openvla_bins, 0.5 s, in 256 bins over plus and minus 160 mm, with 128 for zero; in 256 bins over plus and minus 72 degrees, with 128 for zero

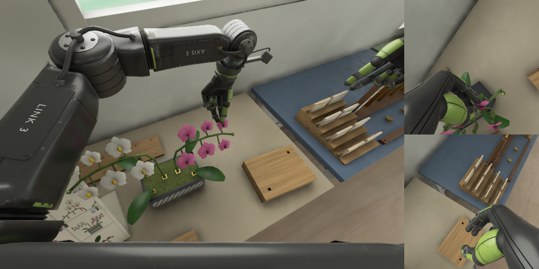R 365 -127 396, -55 50 67, 75 -7 66, 25, tips 15 27 124, 23 67 125, 6 67 125, -10 40 66, -21 39 60. L 59 -51 518, 2 96 28, 38 25 -89, 0, tips 14 -38 124, 23 -51 125, 4 -48 123, -10 -43 56, -22 -42 51. Base. Head 0 54. Camera 684, 0 -58 -81

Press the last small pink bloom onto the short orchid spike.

128 128 128 128 128 128 66 128 128 128 128 128 128 128 128 128 128 128 128 128 128 128 128 128 129 128 128 128 46 127 143 130 130 114 130 128 114 131 128 129 131 128 129 130 128 128 128 128 128
